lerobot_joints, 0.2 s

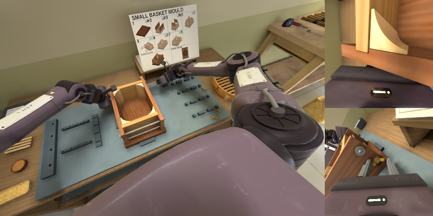R joints 68 57 -104 62 -4 54 -79, 607 -285 72, 35 84 -42, 58 -54 -61, 46. L joints 80 12 -100 65 -42 -11 -146, 653 -51 70, 42 -34 -84, -85 17 -50, 16. Torso joints 739. Base. Head -35 56. Camera 115 -43 638, 46 -32 -83, -57 -82 0
{"right_j1.pos": 68.0, "right_j2.pos": 57.0, "right_j3.pos": -103.9, "right_j4.pos": 62.4, "right_j5.pos": -4.3, "right_j6.pos": 53.9, "right_j7.pos": -79.1, "right_grip.pos": 42, "left_j1.pos": 80.0, "left_j2.pos": 12.3, "left_j3.pos": -99.9, "left_j4.pos": 65.3, "left_j5.pos": -42.1, "left_j6.pos": -11.2, "left_j7.pos": -146.2, "left_grip.pos": 15, "t1.pos": 739.5, "forward.pos": 0.0, "left.pos": 0.0, "turn_left.pos": 0.0, "pan.pos": -34.8, "tilt.pos": 55.9}

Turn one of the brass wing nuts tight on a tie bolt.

{"right_j1.pos": 71.3, "right_j2.pos": 56.6, "right_j3.pos": -111.4, "right_j4.pos": 63.2, "right_j5.pos": 4.6, "right_j6.pos": 52.9, "right_j7.pos": -100.9, "right_grip.pos": 42, "left_j1.pos": 79.9, "left_j2.pos": 12.3, "left_j3.pos": -99.9, "left_j4.pos": 65.2, "left_j5.pos": -42.1, "left_j6.pos": -11.1, "left_j7.pos": -146.2, "left_grip.pos": 0, "t1.pos": 739.4, "forward.pos": 0.0, "left.pos": 0.0, "turn_left.pos": 0.0, "pan.pos": -34.7, "tilt.pos": 55.9}
